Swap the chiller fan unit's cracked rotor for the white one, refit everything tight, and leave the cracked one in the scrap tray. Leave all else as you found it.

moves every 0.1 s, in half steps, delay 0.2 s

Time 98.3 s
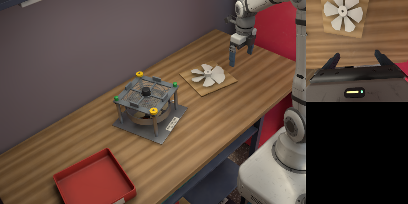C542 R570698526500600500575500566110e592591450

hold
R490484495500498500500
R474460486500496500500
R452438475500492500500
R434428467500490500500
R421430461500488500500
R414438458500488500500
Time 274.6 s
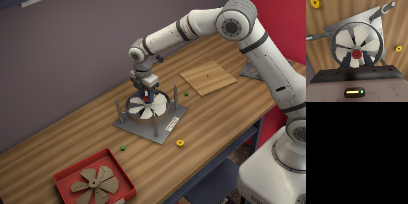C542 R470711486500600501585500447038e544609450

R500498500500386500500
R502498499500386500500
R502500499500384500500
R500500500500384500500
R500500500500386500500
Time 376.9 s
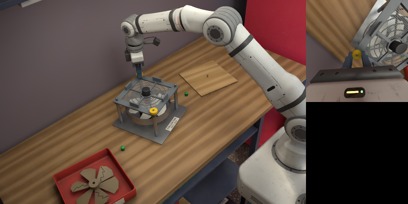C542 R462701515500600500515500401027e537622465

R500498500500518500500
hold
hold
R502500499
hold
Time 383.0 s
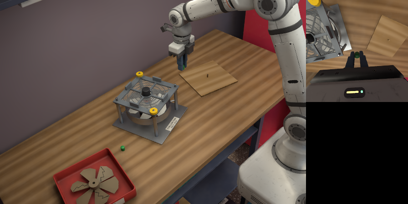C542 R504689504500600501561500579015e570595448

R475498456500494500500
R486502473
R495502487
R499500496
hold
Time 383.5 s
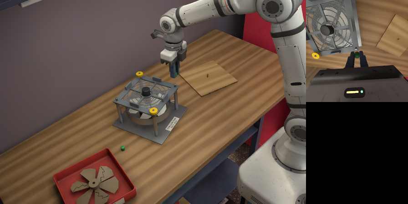C542 R499689494500600501558500582015e569594444

hold
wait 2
R500520500
R500538500
R498542501
R498530501
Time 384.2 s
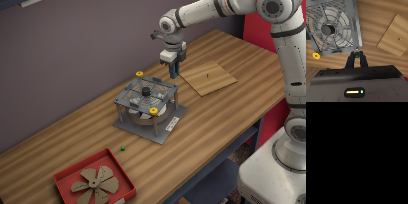C542 R499692493500600500558500582015e568595445

R500516500
hold
hold
hold
R500502500
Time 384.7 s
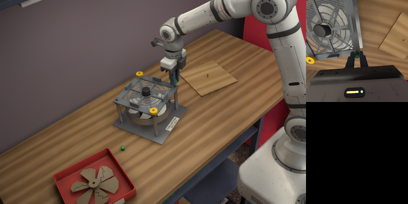C542 R499697494500600500558500582015e566596446

R500506500
R500510500
R500512500
R500512500
R502510499
R502508499
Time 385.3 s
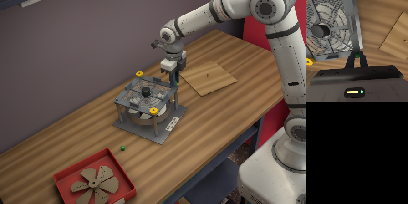C542 R499700494500600500558500582015e565596447

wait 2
R500500500
hold
R500500500499500498510
R500500500499500498506
hold
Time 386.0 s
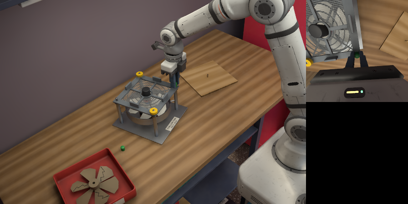C542 R499701494500600500558500582015e565596447

hold
hold
hold
R502484499
R502472499
R502472499
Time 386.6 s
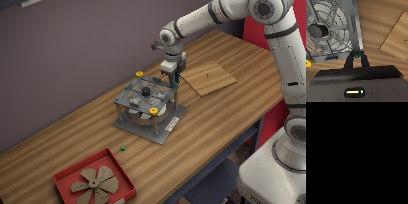C542 R499699494501600500558500582021e565596447

R500482500
hold
hold
hold
R500500500500500500479
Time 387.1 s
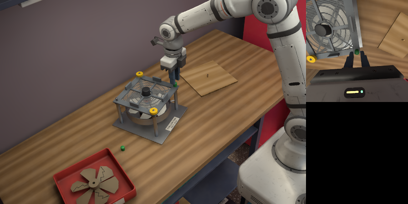C542 R499696494500600500558500582021e567595446

hold
hold
hold
hold
hold
R500502500
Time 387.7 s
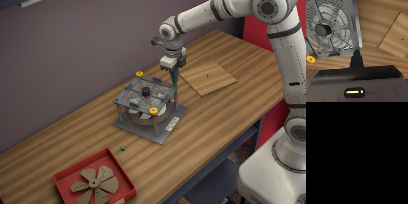C542 R499696494500600500558500582000e567595446

R500508500
R500512500
R500514500
R500516500
R500524500
R500530500498500501500
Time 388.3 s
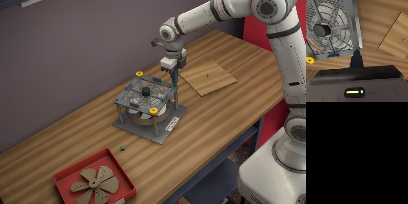C542 R499697494500600500558500582000e566596446

R500536500
R500538500
hold
R500538500499500496500
hold
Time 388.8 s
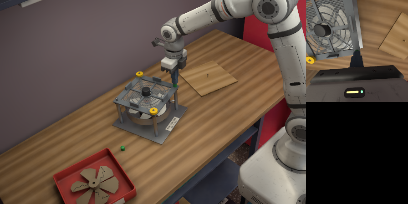C542 R499697494498600500558501582000e566596446

hold
R500510500497500497530
R499486498497498497500
R489472489500496500500
R476466475501494502500
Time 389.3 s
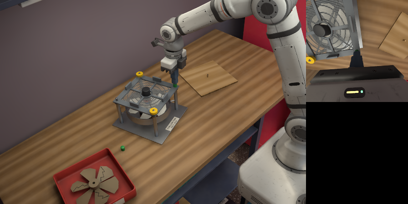C542 R499697494500600499558500582001e566596446

R453478455500490500500
R433492442500488500500
R423500431500486500500
R421500425500486500500
R418500424500484500500
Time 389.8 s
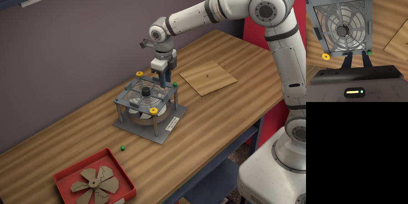C542 R486692482500600500550500587030e562597442

R416500423500484500500
R417500422498486501500
R418500424498486501500
R418504424500484500500
R419512426501484502500
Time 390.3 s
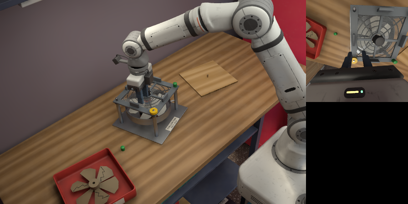C542 R465692461500600500538500593030e548602437

R423532431499486503500
R433552440498486501500
R451580454500484500500
R470598471500484500500
R487600488499486503500
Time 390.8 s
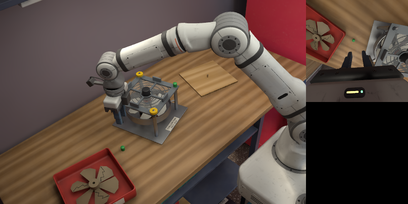C542 R446702445501600500524500597030e533613432

R495592498499488503500
R500574500501490502500
R502556499500494500500
R500532500500496500500
R501516502
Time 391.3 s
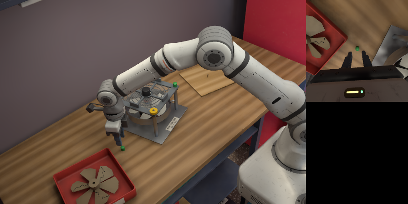C542 R445725443500600500514500599030e525621432

hold
hold
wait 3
R500516500
R500532500
R501538502
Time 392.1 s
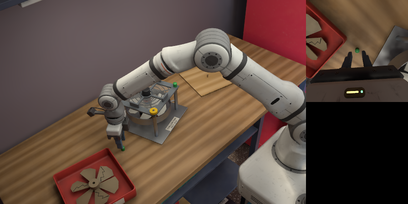C542 R445727443500600500514500599030e524622433

R501530502
R500520500
R500512500
R500506500
hold
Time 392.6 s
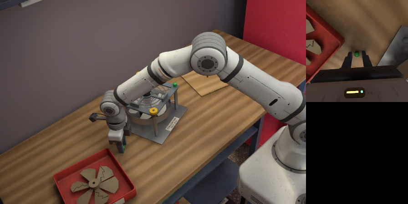C542 R445734443500600500514500599030e522625433

R500500500500500500477
hold
hold
hold
hold
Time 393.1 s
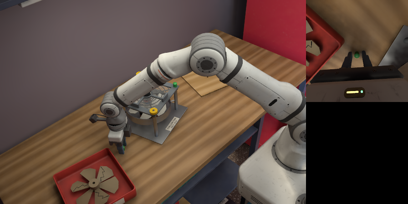C542 R445734443500600500514500599019e522625433

hold
hold
hold
R502468499
R502434499500502500500
R502404499500506500500
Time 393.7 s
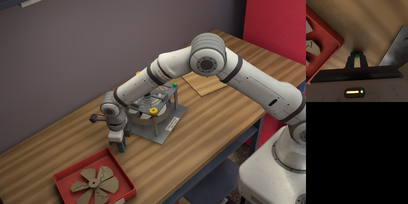C542 R445733443500600500514500599015e523624433

R500392500500508500500
R499386503500510500500
R499384509500510500500
R498392529499510498500
R496406553499510498500
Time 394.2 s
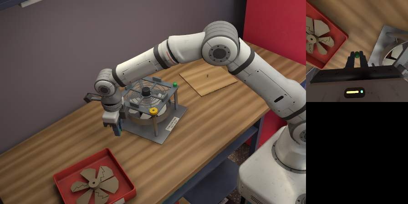C542 R445702444500600500522500598015e531614432

R494432581500510500500
R490458600500510500500
R490482604500510500500
R490496598500508500500
R493500579502506499500
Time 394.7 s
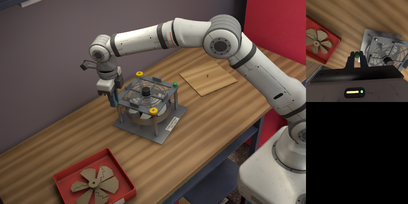C542 R442689465500600499530501595015e531617441

R494500558502504499500
R496500534
R498500518501502502500
hold
hold
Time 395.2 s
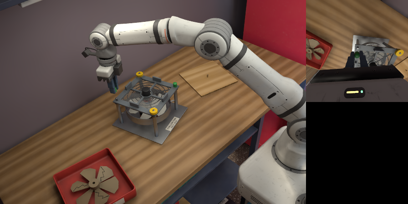C542 R441689478500600500533500594015e528622448

hold
hold
hold
R500518500
R500538500
R500542500
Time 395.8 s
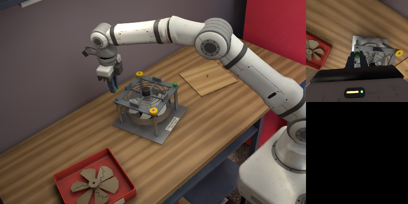C542 R441691478500600500533500594015e528622448

R500532500
R502516499
hold
hold
hold
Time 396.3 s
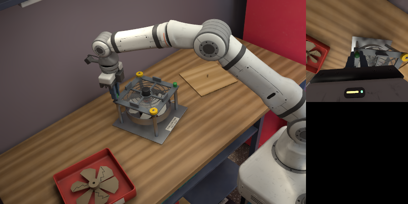C542 R441697478500600500533500594015e528623448

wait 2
R499502498
R499506498
R500510500
R500510500
R500512500
R500516500
